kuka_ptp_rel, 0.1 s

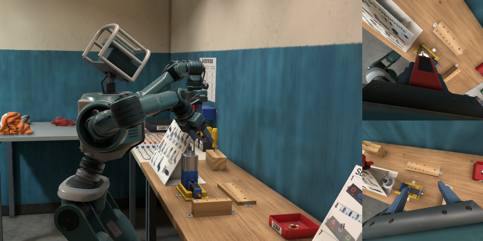R joints 121 60 -100 134 -87 57 -147, 400 -114 260, 46 46 -76, 71 -71 0, 77. L joints 132 31 -100 107 127 -92 -61, 360 87 307, 1 0 -100, 71 -70 1, 42. Torso joints 357. Base. Camera 433 -1677 548, -7 99 -14, 100 7 2

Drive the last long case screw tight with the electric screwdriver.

L: GRIP(31.9)
